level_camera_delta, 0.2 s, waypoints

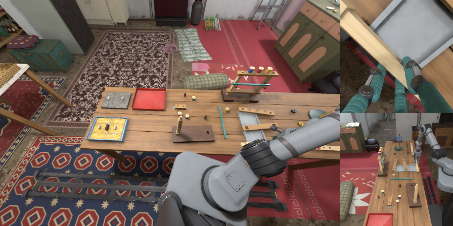R 649 777 210, -1 100 0, 6 0 100, 33. Base. Camera 855, 0 86 52, 100 0 0

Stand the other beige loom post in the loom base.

R495483501500512506491 B500500500
